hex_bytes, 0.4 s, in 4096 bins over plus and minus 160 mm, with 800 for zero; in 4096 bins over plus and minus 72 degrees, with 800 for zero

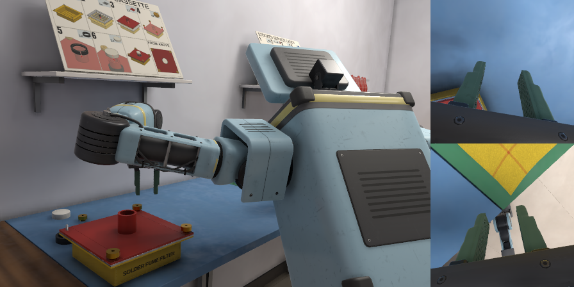R 399 320 1271, 1 100 0, 97 -1 26, 35. L -193 305 1027, 0 100 -1, 95 0 32, 42. Base. Camera 410, 1 15 99, 100 -4 0

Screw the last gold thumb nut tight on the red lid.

800800800800800800AD794750D8D88018056E59DC800800800
